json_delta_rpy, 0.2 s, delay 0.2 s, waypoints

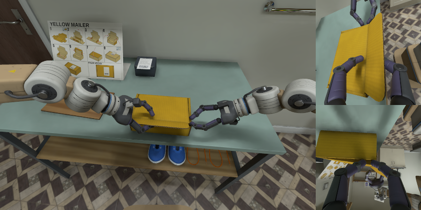R 424 -135 88, 10 82 -56, -99 11 -1, 11, tips 0 -14 145, 0 14 146. L 411 23 113, 21 -69 -69, -95 3 -31, 24, tips 0 22 145, 0 -19 145. Base. Head 0 47. Camera 104 -1 519, 68 0 -73, 0 -100 0

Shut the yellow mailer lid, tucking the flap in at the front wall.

{"right": {"position": {"x": -1.3, "y": 0.6, "z": -8.5}, "rotation": {"roll": -0.7, "pitch": 0.7, "yaw": -0.1}, "grip": 0.17, "thumb": {"thumb_x": 0.0, "thumb_y": -6.1, "thumb_z": 3.0}, "index": {"index_x": 0.0, "index_y": 4.0, "index_z": 2.0}}, "left": {"position": {"x": 6.0, "y": 0.0, "z": 20.0}, "rotation": {"roll": -0.5, "pitch": -1.9, "yaw": 0.0}, "grip": 0.37, "thumb": {"thumb_x": 0.0, "thumb_y": 12.8, "thumb_z": 1.3}, "index": {"index_x": 0.0, "index_y": -9.7, "index_z": 2.3}}, "base": {"forward": -0.3, "left": 0.0, "turn_left": 0.0}, "head": {"pan": 0.1, "tilt": 0.0}}
